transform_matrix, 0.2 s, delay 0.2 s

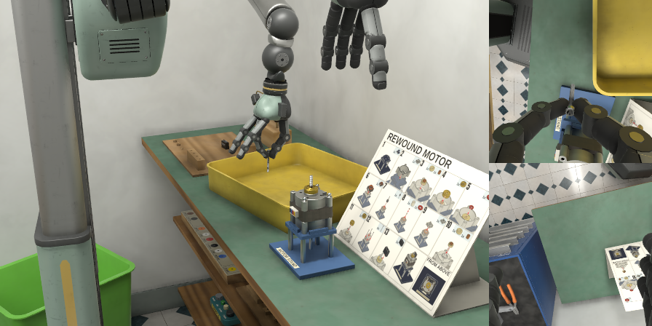R 362 -561 1348, 0 0 -100, 0 100 0, 126, tips 0 -75 145, 23 74 147, 0 74 147, -23 74 147. L 386 73 1023, -12 -3 -99, 97 23 -12, 0, tips 0 10 145, 23 -90 139, 0 -8 146, -23 -90 139. Base. Camera 13 -1437 1528, 19 93 -32, 98 -21 -3
right matrix: -1.000 0.000 -0.002 0.362 0.000 1.000 0.001 -0.561 0.002 0.001 -1.000 1.348; gripper: 0.126; thumb: 0.000 -0.075 0.145; index: 0.023 0.074 0.147; middle: 0.000 0.074 0.147; ring: -0.023 0.074 0.147
left matrix: -0.229 0.967 -0.115 0.386 0.973 0.228 -0.026 0.073 0.001 -0.118 -0.993 1.023; gripper: 0.000; thumb: 0.000 0.010 0.145; index: 0.023 -0.090 0.139; middle: 0.000 -0.008 0.146; ring: -0.023 -0.090 0.139
base: 0.000 0.000 0.000

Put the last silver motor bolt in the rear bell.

left matrix: -0.241 0.964 -0.115 0.405 0.971 0.239 -0.031 -0.033 -0.002 -0.119 -0.993 1.033; thumb: 0.000 0.006 0.144; middle: 0.000 -0.003 0.144
